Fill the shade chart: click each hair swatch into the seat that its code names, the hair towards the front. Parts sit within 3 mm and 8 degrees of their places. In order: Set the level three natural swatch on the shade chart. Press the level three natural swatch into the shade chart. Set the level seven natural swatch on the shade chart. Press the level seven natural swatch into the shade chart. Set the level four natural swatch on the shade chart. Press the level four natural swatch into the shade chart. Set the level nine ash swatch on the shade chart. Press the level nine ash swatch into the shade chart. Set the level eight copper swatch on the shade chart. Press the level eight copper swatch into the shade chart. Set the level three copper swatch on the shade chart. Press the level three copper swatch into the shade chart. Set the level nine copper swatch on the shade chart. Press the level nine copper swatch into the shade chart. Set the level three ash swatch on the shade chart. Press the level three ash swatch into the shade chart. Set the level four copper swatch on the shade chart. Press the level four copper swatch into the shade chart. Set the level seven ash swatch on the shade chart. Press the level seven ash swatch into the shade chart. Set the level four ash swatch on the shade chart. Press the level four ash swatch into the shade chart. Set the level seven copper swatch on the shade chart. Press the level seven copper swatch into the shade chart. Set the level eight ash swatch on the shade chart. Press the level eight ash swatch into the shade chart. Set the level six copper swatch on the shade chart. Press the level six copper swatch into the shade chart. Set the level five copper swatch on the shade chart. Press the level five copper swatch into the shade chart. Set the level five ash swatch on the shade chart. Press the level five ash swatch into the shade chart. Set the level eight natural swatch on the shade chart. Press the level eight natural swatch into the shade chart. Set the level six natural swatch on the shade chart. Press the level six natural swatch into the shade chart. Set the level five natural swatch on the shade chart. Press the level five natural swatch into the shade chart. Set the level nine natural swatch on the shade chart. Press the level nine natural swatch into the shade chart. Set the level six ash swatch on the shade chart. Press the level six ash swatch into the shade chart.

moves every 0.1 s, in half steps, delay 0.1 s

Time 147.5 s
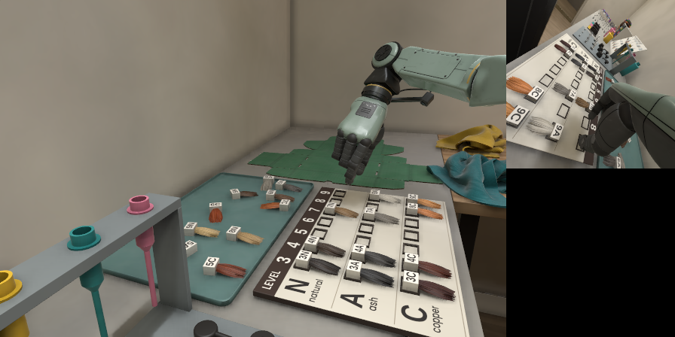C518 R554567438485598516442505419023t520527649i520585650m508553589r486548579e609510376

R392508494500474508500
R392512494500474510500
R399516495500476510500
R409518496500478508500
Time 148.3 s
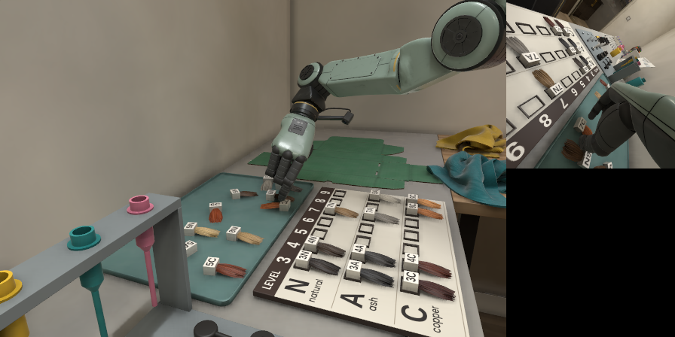C518 R517575435472596508470500405023t520527649i520585650m508553589r486548579e587497394

hold
hold
R500506490502498500500
R500514482
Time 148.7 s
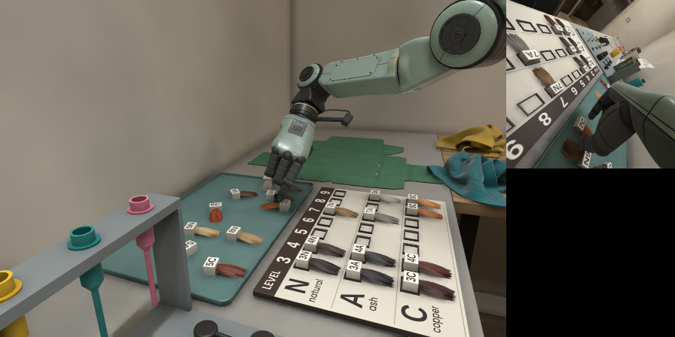C518 R517575435471595508470500404023t520527649i520585650m508553589r486548579e586497395

R503522483
R502526491t500503500i500497500
R502518500t500506500i500494500
R501506504t500509500i501491500
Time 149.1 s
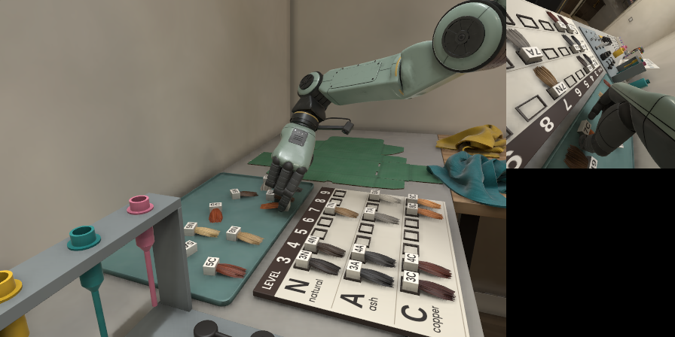C518 R517580432472595509471500404021t520528649i520584650m508553589r486548579e587498393

R501502504t500511500i501494500
Rt500505500i501494500
Rt500502499i500495499
Rt501507497i501488497m500500497r500501498
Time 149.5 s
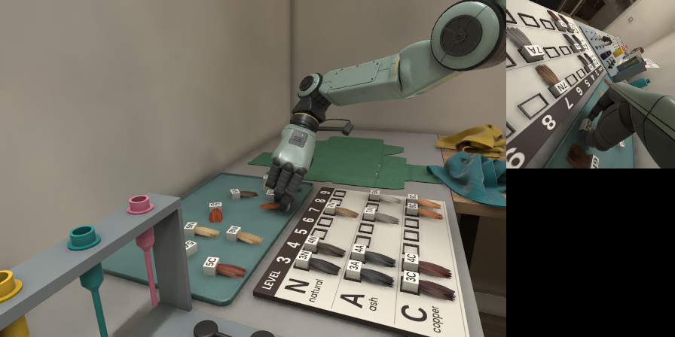C518 R517580433472595509471500404012t519535649i521579651m508553589r486548579e586497394

Rt501514496i502483495m500499496r500500496
Rt502517495i503484495
R500490500t502518495i503483495m500500496r500500497
R500472500m500500496r500500497
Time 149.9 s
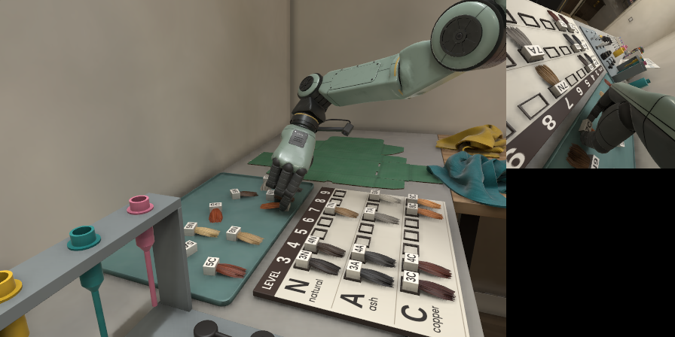C518 R517580433472595509471500404011t519535649i521576650m508552586r486548576e586497394

R502464500500508500500m500500496r500500497
R502468498500522500500m500500496r500501497
R503472495500532500500m500500496r500501497
R507474494500538500500
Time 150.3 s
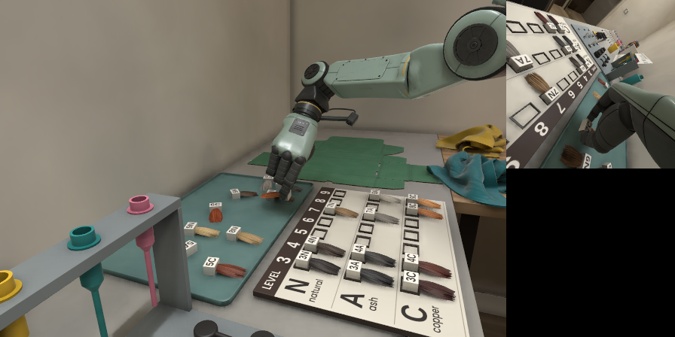C518 R517573433473596512461500408011t519535648i521576650m508553581r486549572e590501390

R512478491500538500500m500500497r500501497
R518482490500538500500
R522488489500538500500m500501498r500501498
R524492487500536500500
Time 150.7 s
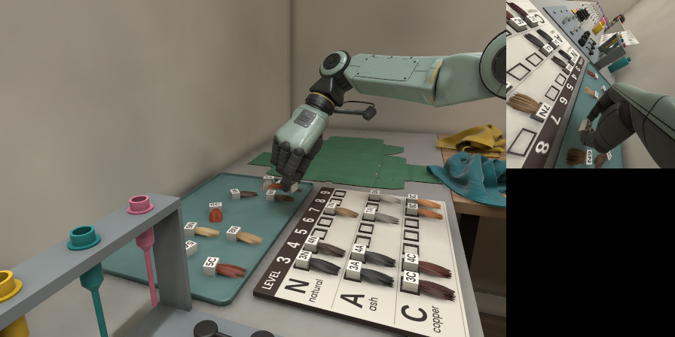C518 R521569432478596519436501423011t519535648i521576650m508553577r486550569e598507379

R524496487500536502500m500501499r500501499
R524498487500536502500
R524498487500538500500
R524498489500538500500
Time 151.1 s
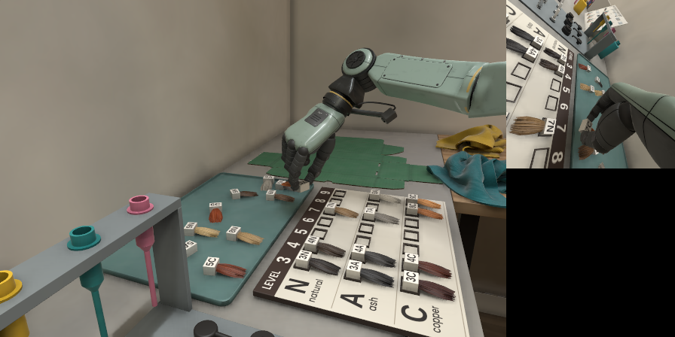C518 R526568429484596524417500444011t519535648i521576650m508554576r486551568e607511367

R524498489500536500500
R524498487500536500500
R524500487500536500500
R524500487502536500500
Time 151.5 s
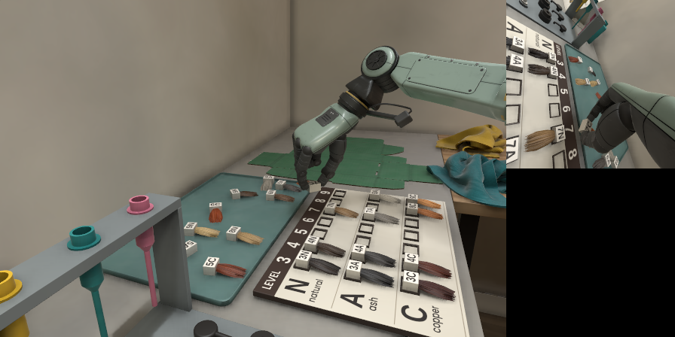C518 R532567426491596527405500470011t519535648i521576650m508554576r486551568e614513357

R524500487502538500500
R524500489500538500500
R524500489500536500500t503517496
R524500489502536500500
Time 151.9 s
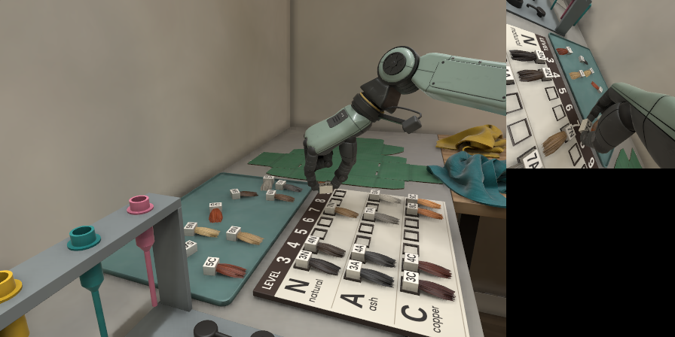C518 R538567424500596529400500499011t519535648i521576650m508554576r486551568e621513347

R524500489502538500500
R524500489500538500500
R524500489500536500500
R524500489500536500500
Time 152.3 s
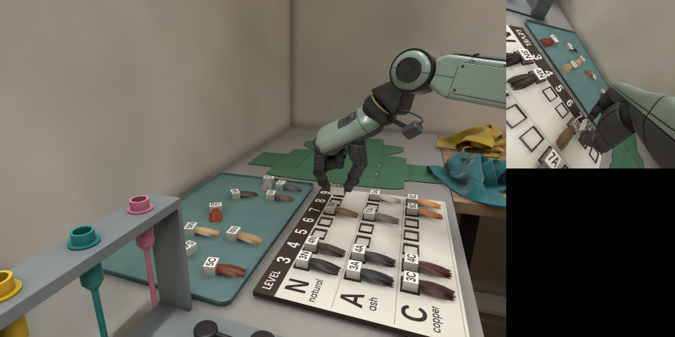C518 R543567421508596528404500527011t520535649i521576650m508554576r486551568e628513340

R524500489500538500500
R524500489502538500500
R524500489502536498500
R524500489500536498500
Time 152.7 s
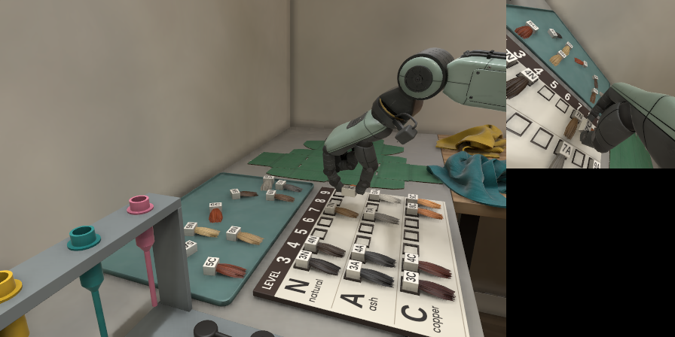C518 R549567419516596525415500553011t520535649i521576650m508554576r486551568e634512337

R523502491500538500500
R523502491500538500500
R525500491500538500500
R525500491500538500500
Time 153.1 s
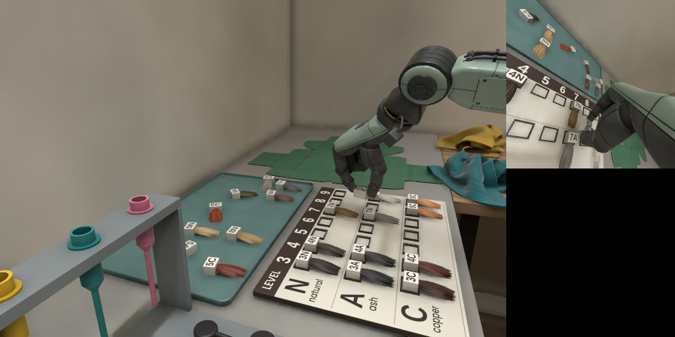C518 R555567416522596519434500575011t520535649i521576650m508554576r486551568e637511338

R525502491500538498500
R525502491500536498500
R525502491500536500500
R525502491500538498500
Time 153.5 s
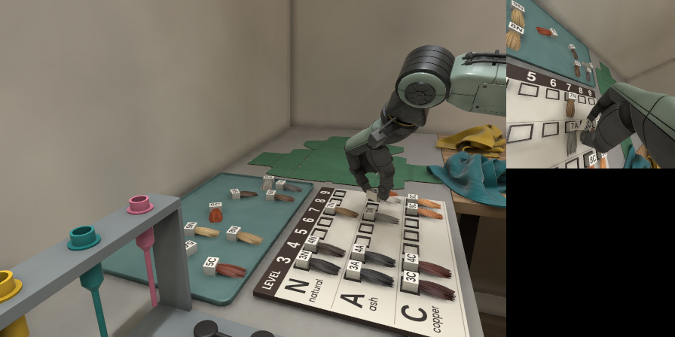C518 R561567414526596512458500591011t520535649i521576650m508554576r486551568e637511339

R524502489500538498500
R525502491500536498500
R525504491500536498500
R525504491500538498500
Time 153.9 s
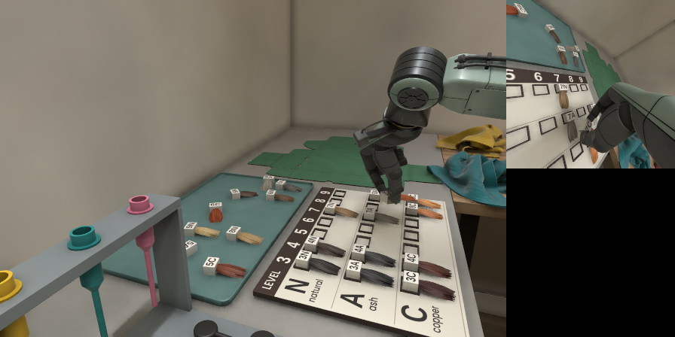C518 R566568412529596504485500599011t520535649i521576650m508554576r486551568e636512341

R525504491500538500500
R525504491500536500500
R527506490498536498500
R525508493498536498500
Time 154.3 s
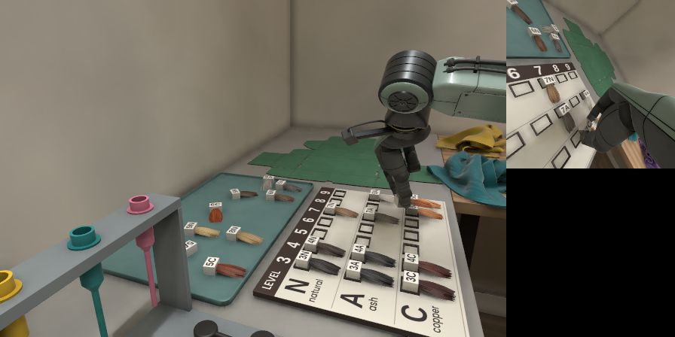C518 R572569409529596496514500599011t520535649i521576650m508554576r486551568e633512343

R521512494500536498500
R517518494500532498500
R511516496500522498500
R504508499500510500500
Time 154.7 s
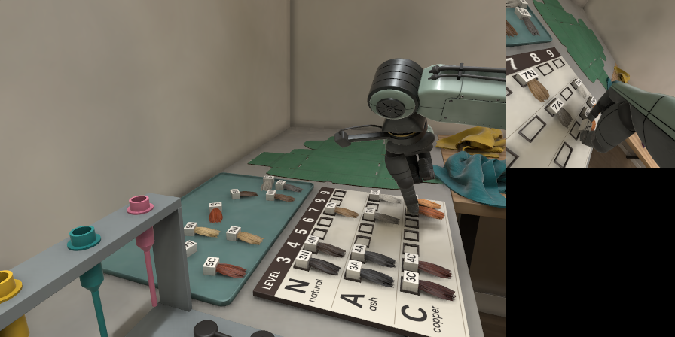C518 R577572407527595488538501592011t520535649i521576650m508554576r486551568e630513344

hold
R500500500
hold
R500506498500500498500
R500518498500502498500
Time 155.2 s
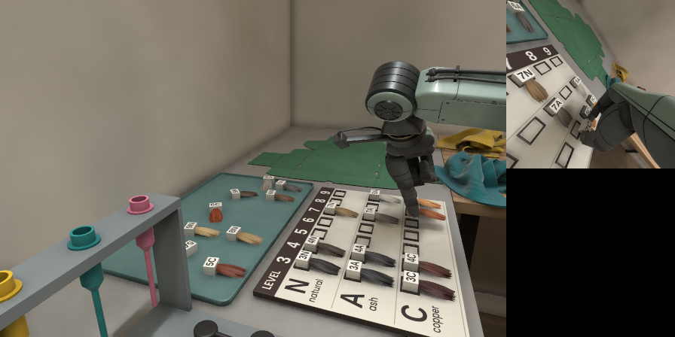C518 R577573407527596488541501591011t520535649i521576650m508554576r486551568e629513345

R500522498500504500500
R500520498
R500518498t503514496i502486496
R500518500t503511497i501489497
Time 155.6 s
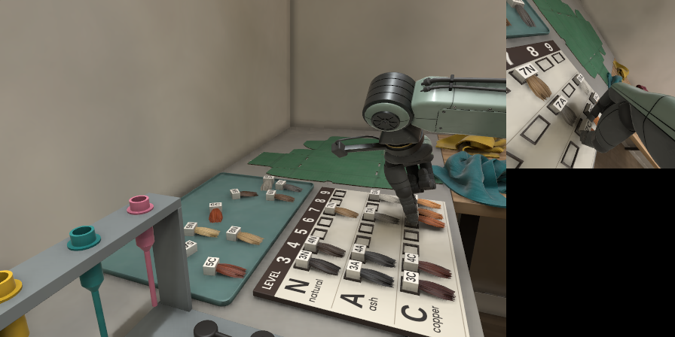C518 R577577407527595487542500591011t520535649i521576650m508554576r486551568e628513345

Rt501506499i500494499
R502502500t501500500i501500500
R502500500t500499500i500501500
Rt500499500i500501500
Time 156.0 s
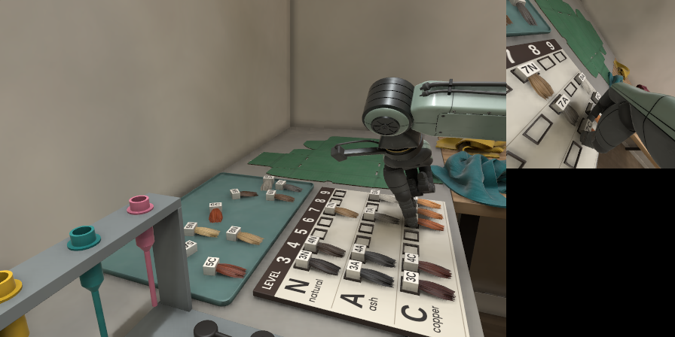C518 R576578407527595487542500591013t520534649i521577651m509554576r486551568e628513345

Rt500499500i500501500
Rt500499500i500502500
Rt500496500i499505500m500499502r500499502
Rm500499507r500498506
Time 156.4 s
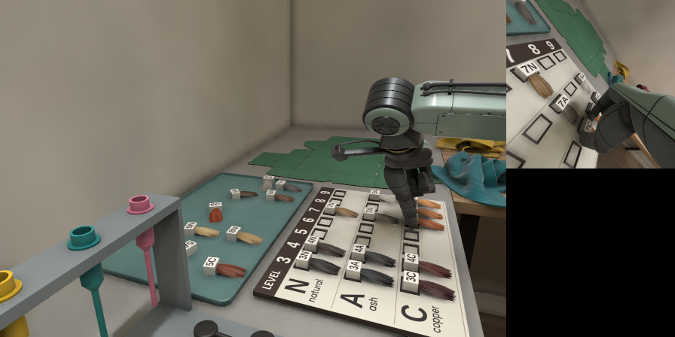C518 R577578407527595487542500591015t520532649i521579651m508554576r486551568e628513345

Rt500498500i499503500r500499506
Rm499500507r500499507
R500490500t500501500m499501505r500499506
R500472500r500499505
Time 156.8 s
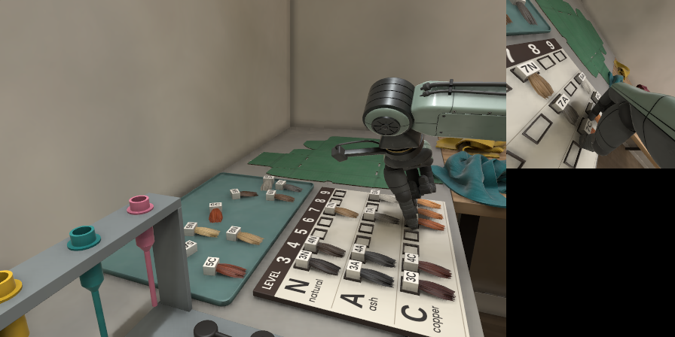C518 R577578407527595487542500591019t520529649i520582650m508553583r486550574e628513345

R498468488496500501500m500500503
R491480469487500505500m500500503
R491500465485500505500r500500501
R494518479i500499500m500500502
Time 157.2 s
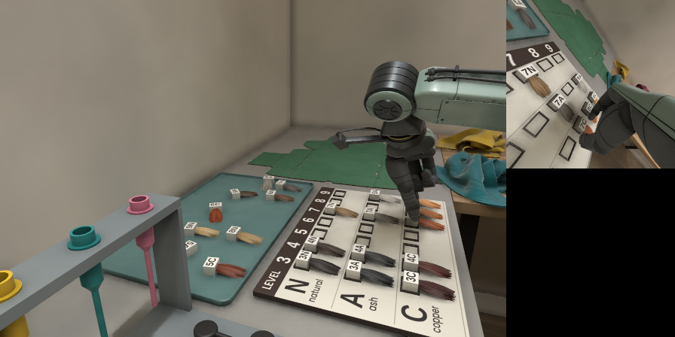C518 R576573403525595483542505590019t520530649i520583651m508553587r486549579e629513345

R498528490
R498540492
R498544490
R498544490i501498500
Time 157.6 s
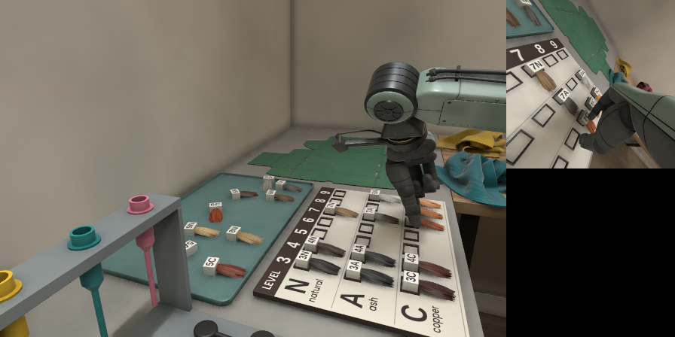C518 R575574401525595483543505590019t520530649i520583650m508553589r486549580e629513345

hold
Ri501496500
Ri501495501
R502528498
